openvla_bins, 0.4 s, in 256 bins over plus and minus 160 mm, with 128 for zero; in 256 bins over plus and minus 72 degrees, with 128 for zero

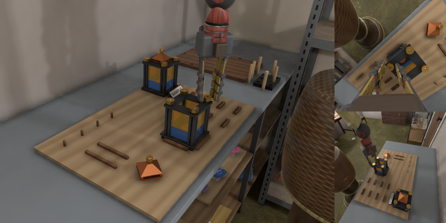R 120 -53 874, -4 86 50, -95 12 -28, 33. Camera 546, 5 -86 -50

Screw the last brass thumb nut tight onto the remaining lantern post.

128 128 128 129 101 113 31
